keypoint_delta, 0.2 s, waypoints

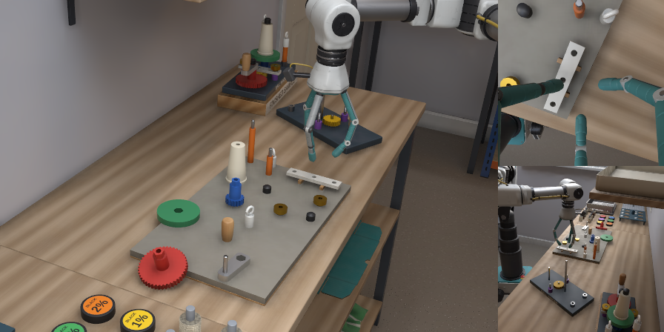R 191 664 1321, 0 100 0, 54 0 84, 52, tips 0 -32 199, 28 16 200, -28 16 200. Base. Camera 746, 3 47 88, 100 -6 0

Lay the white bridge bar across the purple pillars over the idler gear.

R494508478503500491494501506i500500500m500500500 B500500500
